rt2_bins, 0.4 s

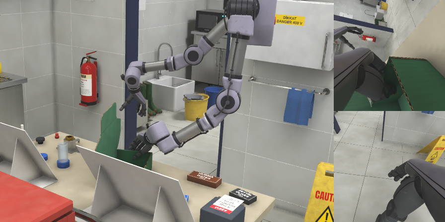R 586 -223 131, 44 2 -90, -60 -74 -31, 96, tips 15 -12 123, 26 105 124, 5 106 125, -16 106 122, -40 102 103. L 445 182 55, 61 5 -79, -8 100 0, 5, tips 14 -36 124, 21 -55 125, 5 -56 125, -12 -57 122, -29 -52 110. Base. Camera -20 1971 857, 18 -94 -30, -98 -20 4

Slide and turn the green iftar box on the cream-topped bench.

0 128 128 128 128 128 128 0 128 128 128 128 128 128 128 128 128 128 128 128 128 128 128 149 130 128 128 128 175 255 128 128 128 128 128 128 128 128 128 128 128 128 128 128 128 128 128 128
